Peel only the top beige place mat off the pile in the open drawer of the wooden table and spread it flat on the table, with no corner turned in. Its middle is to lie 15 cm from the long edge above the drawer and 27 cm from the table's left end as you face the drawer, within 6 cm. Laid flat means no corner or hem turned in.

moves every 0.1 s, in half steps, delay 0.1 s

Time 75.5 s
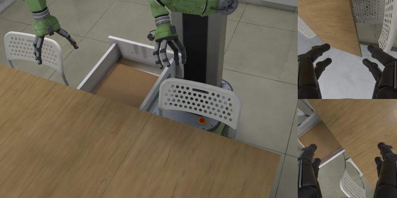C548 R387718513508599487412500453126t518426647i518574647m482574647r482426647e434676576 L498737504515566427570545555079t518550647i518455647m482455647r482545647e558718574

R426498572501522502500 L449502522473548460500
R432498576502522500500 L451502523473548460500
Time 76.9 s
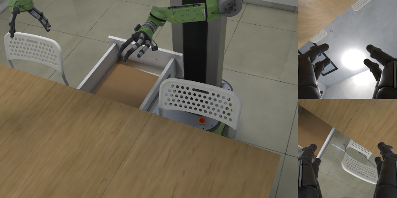C548 R355718550502599485401500486126t518426647i518574647m482574647r482426647e421676593 L456737523448505415565438456080t518549647i518452647m482452647r482548647e564721575

L455514532462542464500
L457516532462544464500
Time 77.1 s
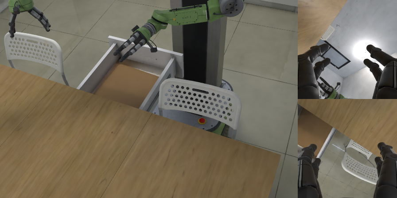C548 R355718550502599485401500486126t518426647i518574647m482574647r482426647e420676593 L450739527436502424548423458080t518549647i518452647m482452647r482548647e565722575

L458520535461546466500
L462522538461546466500
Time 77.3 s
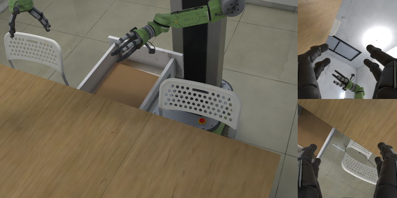C548 R355718550502599485401500486126t518426647i518574647m482574647r482426647e420676593 L444741531424501435530412464080t518549647i518452647m482452647r482548647e567722575

L465526541461548466500
L469530542463548466500
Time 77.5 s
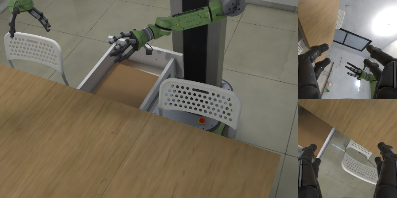C548 R355718550502599485401500486126t518426647i518574647m482574647r482426647e420676593 L439744536414503449512404474080t518549647i518452647m482452647r482548647e567722576

L475536543465548468500
L481538545463550468500
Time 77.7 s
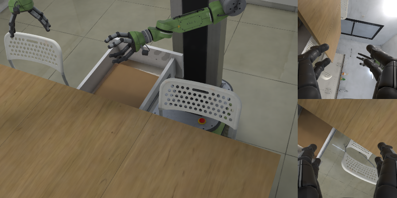C548 R355718550502599485401500486126t518426647i518574647m482574647r482426647e420676593 L435748542407508464496401487080t518549647i518452647m482452647r482548647e567722576

L487542542463550468500
L494546540463550468500
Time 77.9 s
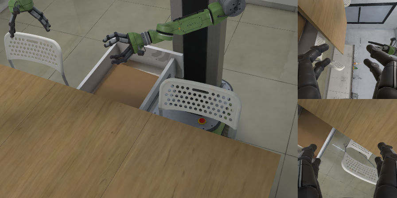C548 R355718550502599485401500486126t518426647i518574647m482574647r482426647e420676593 L433753547403516480483402504080t518549647i518452647m482452647r482548647e567723576

L500548539463550468500
L505550536462550470500
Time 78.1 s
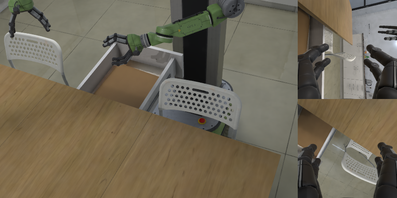C548 R355718550502599485401500486126t518426647i518574647m482574647r482426647e420676593 L433759552404526496474406522080t518549647i518452647m482452647r482548647e566724576

L511552532462548472500
L514552528462548472500
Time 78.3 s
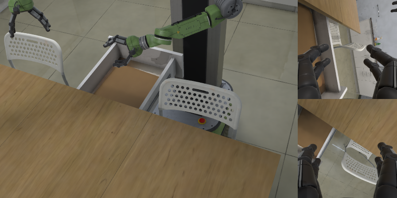C548 R355718550502599485401500486126t518426647i518574647m482574647r482426647e420676593 L433765557407537509470414541080t518549647i518452647m482452647r482548647e563725576

L518556527459550473500
L518558525457550475500
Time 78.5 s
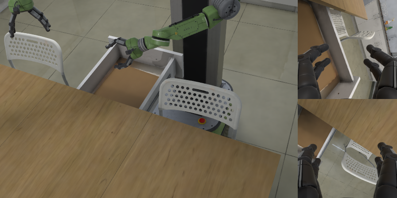C548 R355718550502599485401500486126t518426647i518574647m482574647r482426647e420676593 L436774561416551521472428563080t518549647i518452647m482452647r482548647e559725574

L518560525456550477500
L516558525460550480500
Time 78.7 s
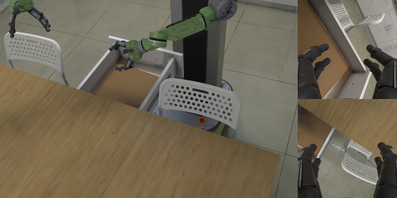C548 R355718550502599485401500486126t518426647i518574647m482574647r482426647e420676593 L437779563423559525477438575080t518549647i518452647m482452647r482548647e557725574

L515560524459550483500
L515562524458552487500
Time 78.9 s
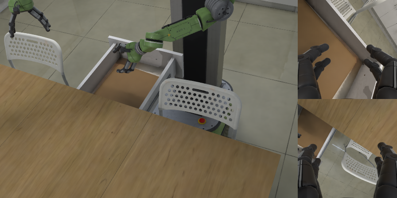C548 R355718550502599485401500486126t518426647i518574647m482574647r482426647e421676593 L439788567435570529493456590080t518549647i518452647m482452647r482548647e551724572

L516568525459554490500
L516574527458554494500
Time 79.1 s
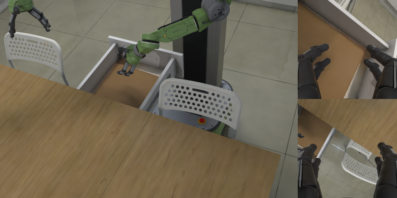C548 R355718550502599485401500486126t518426647i518574647m482574647r482426647e421676593 L441794569442576530506467594080t518549647i518452647m482452647r482548647e549724571

L518576525462552497500
L523576522466550498500
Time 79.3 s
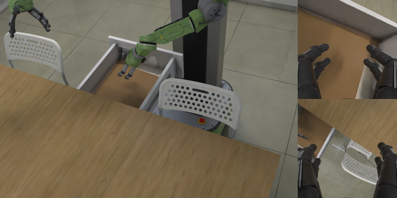C548 R355718550502599485401500486126t518426647i518574647m482574647r482426647e421676593 L443803572449581529525482595080t518549647i518452647m482452647r482548647e546724571

L523566516471540501500
L522552510479528501500
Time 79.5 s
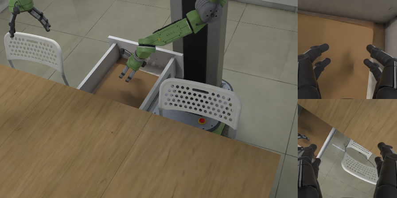C548 R355718550502599485401500486126t518426647i518574647m482574647r482426647e421676593 L445811574455585527542493590080t518549647i518452647m482452647r482548647e542725571

L516530504489516501500
L508510500496506501500
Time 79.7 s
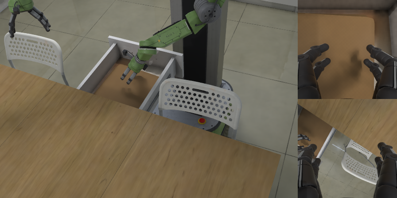C548 R355718550502599485401500486126t518426647i518574647m482574647r482426647e421676593 L447816575457587526550499586080t518549647i518452647m482452647r482548647e541725571

hold
hold
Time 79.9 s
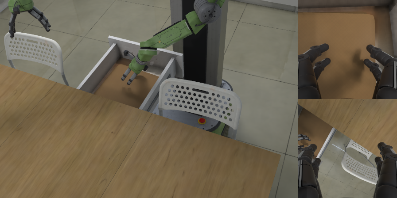C548 R355718550502599485401500486126t518426647i518574647m482574647r482426647e421676593 L448817574457587525551500586080t518549647i518452647m482452647r482548647e541725571

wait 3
R506496501
hold
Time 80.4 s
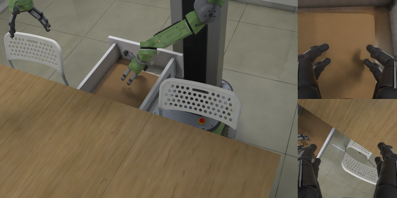C548 R355718550502599485401500486126t518426647i518574647m482574647r482426647e421676593 L448817574457587525551500586080t518549647i518452647m482452647r482548647e541725571

hold
L501498502
hold
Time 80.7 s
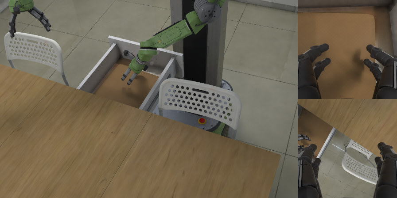C548 R356718550502599485401500486126t518426647i518574647m482574647r482426647e421676593 L448817575457587525551500586080t518549647i518452647m482452647r482548647e541725571

L502500500
L502504500
L502508500
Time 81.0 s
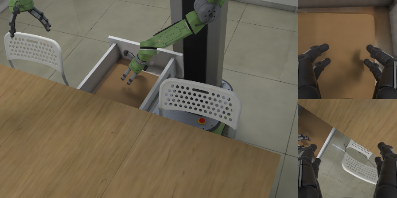C548 R355718550502599485401500486126t518426647i518574647m482574647r482426647e421676593 L448817575457587525551500586080t518549647i518452647m482452647r482548647e541725571

L504510501
L504510501
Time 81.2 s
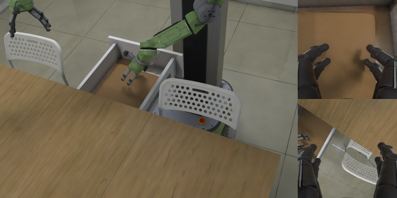C548 R355718550502599485401500486126t518426647i518574647m482574647r482426647e421676593 L448818575457587525551500586080t518549647i518452647m482452647r482548647e540725571

L502510500
L502510500
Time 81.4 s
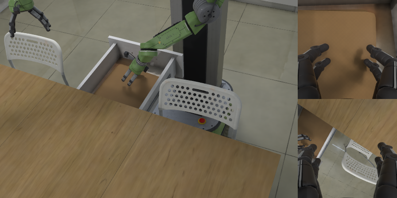C548 R355718550502599485401500486126t518426647i518574647m482574647r482426647e421676593 L448819575457587525551500586080t518549647i518452647m482452647r482548647e540725571

L502510500
L502508500
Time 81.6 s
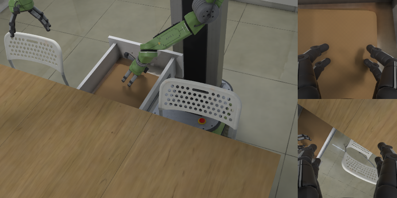C548 R355718550502599485401500486126t518426647i518574647m482574647r482426647e421676593 L448821575457587525551500586080t518549647i518452647m482452647r482548647e539725571

L502510500
L502498500
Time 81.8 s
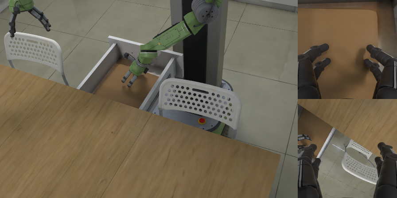C548 R356718550502599485401500486126t518426647i518574647m482574647r482426647e421676593 L448821574457587525551500586080t518549647i518452647m482453646r482548646e538725571

hold
L501500502m500498500
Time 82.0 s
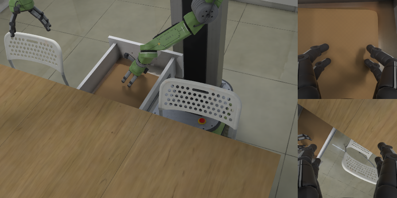C548 R356718550502599485401500486126t518426647i518574647m482574647r482426647e421676593 L448821574457587525551500586080t518549647i518452647m482453646r482549646e538725571

Lm500499500
hold
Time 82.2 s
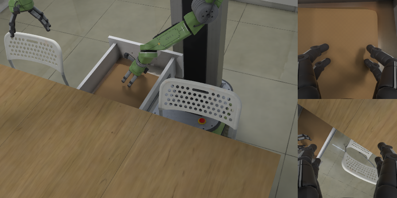C548 R355718550502599485401500486126t518426647i518574647m482574647r482426647e421676593 L448821574457587525551500586080t518548647i518452647m482452646r482548646e538725571

hold
L502502500
L502504500
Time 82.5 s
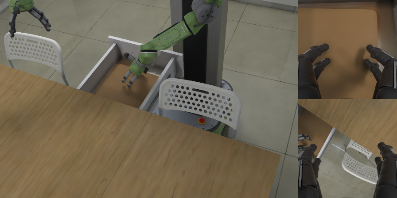C548 R356718550502599485401500486126t518426647i518574647m482574647r482426647e421676593 L448821575457587525551500586080t518548647i518452647m482452646r482548646e538725571

L502504500
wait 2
Lm500514500r500485500
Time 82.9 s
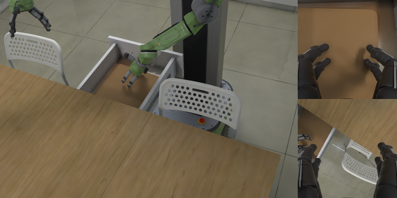C548 R356718550502599485401500486126t518426647i518574647m482574647r482426647e421676593 L448821574457587525551500586080t518548647i518452647m482453646r482549646e538725571

Lm500509503r500490502
Lm500511501r500488501
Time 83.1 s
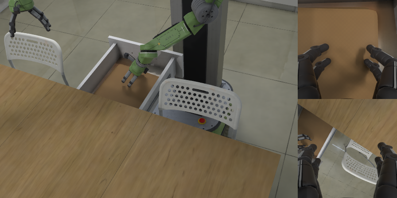C548 R356718550502599485401500486126t518426647i518574647m482574647r482426647e421676593 L448821574457587525551500586080t518548647i518452647m482455647r482546646e538725571

Lm500513501r500488501
Lm500514500r500487500
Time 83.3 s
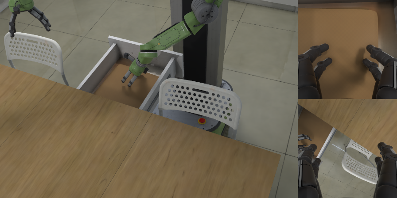C548 R356718550502599485401500486126t518426647i518574647m482574647r482426647e421676593 L447821574457587525551500586080t518548647i518452647m482457648r482544648e538725571

Lm500514500r500487500
Lm500514500r500487500
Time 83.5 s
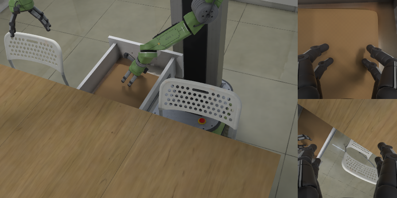C548 R356718550502599485401500486126t518426647i518574647m482574647r482426647e421676593 L447821574457587525551500586080t518549647i518452647m482459648r482542648e538725571

Lr500487500
Lm500514499r500487500
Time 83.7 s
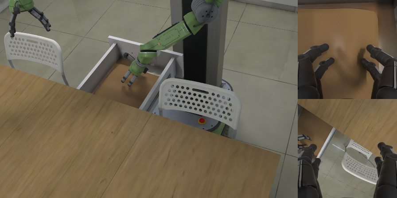C548 R356718550502599485401500486126t518426647i518574647m482574647r482426647e421676593 L447821574457587525551500586080t518549647i518452647m482462649r482539648e538725571

Lm500514499r500487500
Lm500514499r500487499
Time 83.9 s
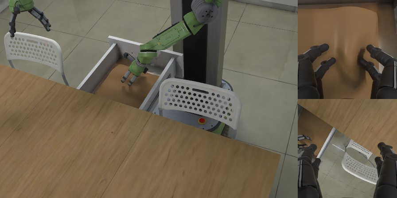C548 R356718550502599485401500486126t518426647i518574647m482574647r482426647e421676593 L447821574457587525551500586080t518549647i518452647m482466649r482536648e538725571

Lm500513499r500487499
Lm500513498r500487499
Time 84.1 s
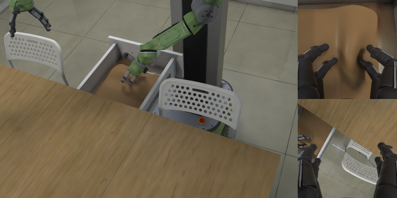C548 R356718550502599485401500486126t518426647i518574647m482574647r482426647e421676593 L447821574457587525551500586080t518549647i518452647m482470649r482532648e538725571

Lm500513498r500487499
Lm500513498r500487499
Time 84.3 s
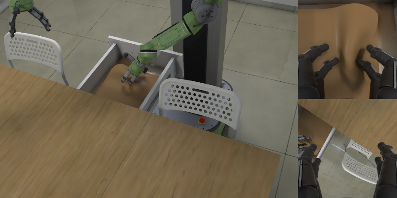C548 R356718550502599485401500486126t518426647i518574647m482574647r482426647e421676593 L447821574457587525551500586080t518549647i518452647m482473648r482529648e538725571

Lm500513498r500487498
L508506502m500513498r500487498
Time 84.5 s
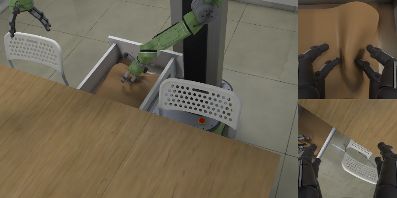C548 R356718550502599485401500486126t518426647i518574647m482574647r482426647e421676593 L447821574457587525551500586080t518549647i518452647m482477648r482525648e538725571

L506504501m500513498r500487498
Lm500513497r500488498
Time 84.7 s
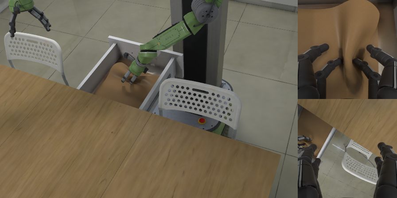C548 R356718550502599485401500486126t518426647i518574647m482574647r482426647e421676593 L447821574457587525551500586080t518549647i518452647m482482648r482520648e538725571

L506502501m500513497r500488497
L506500501r500488497
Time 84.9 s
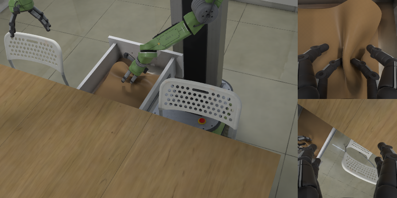C548 R355718550502599485401500486126t518426647i518574647m482574647r482426647e421676593 L447821574457587525551500586080t518549647i518452647m482486647r482515647e538725571

hold
L504498501
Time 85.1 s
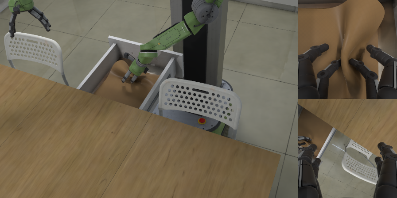C548 R355718550502599485401500486126t518426647i518574647m482574647r482426647e421676593 L448821574457587525551500586080t518549647i518452647m482489647r482510646e539725571

L504496501
L500488498
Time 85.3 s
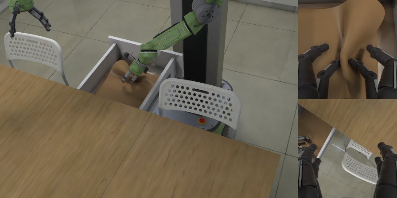C548 R355718550502599485401500486126t518426647i518574647m482574647r482426647e421676593 L448820574457587525551500586080t518549647i518452647m482489647r482510646e539725571

L497474495
L491454485
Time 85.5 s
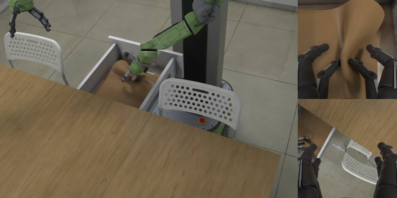C548 R355718550502599485401500486126t518426647i518574647m482574647r482426647e421676593 L448819574457587525551500586080t518549647i518452647m482490647r482509646e539725571

L485434476
L482418467500498500500
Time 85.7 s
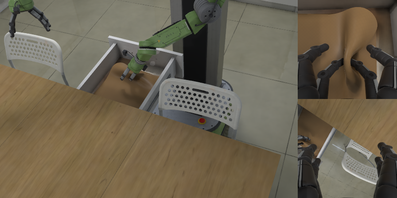C548 R355718550502599485401500486126t518426647i518574647m482574647r482426647e421676593 L446813572457587525551500586080t518549647i518452647m482490647r482509646e541725571

L477412459500498498500
L472408456499498498500
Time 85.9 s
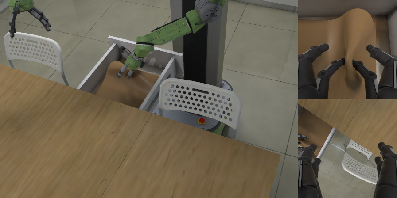C548 R356718550502599485401500486126t518426647i518574647m482574647r482426647e421676593 L444804568457587525550500586080t518549647i518452647m482491647r482509646e542724570

L470406453499496498500
L472406454500496498500
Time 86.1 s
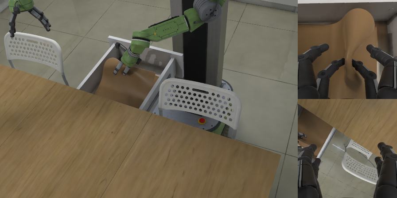C548 R356718550502599485401500486126t518426647i518574647m482574647r482426647e421676593 L441794563457587524550500587080t518549647i518452647m482491647r482509646e541722569

L474408454500496498500
L474410454499496498500
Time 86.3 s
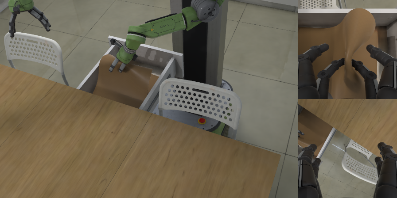C548 R355718550502599485401500486126t518426647i518574647m482574647r482426647e421676593 L438784558457587524548500588080t518549647i518452647m482491647r482509646e538720568

L476414457
L480426464499498498500
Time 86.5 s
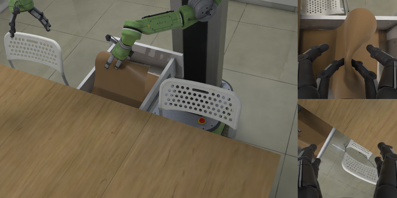C548 R355718550502599485401500486126t518426647i518574647m482574647r482426647e421676593 L435774553458588522547500588080t518549647i518452647m482491647r482508646e535718566

L485444476
L491466485
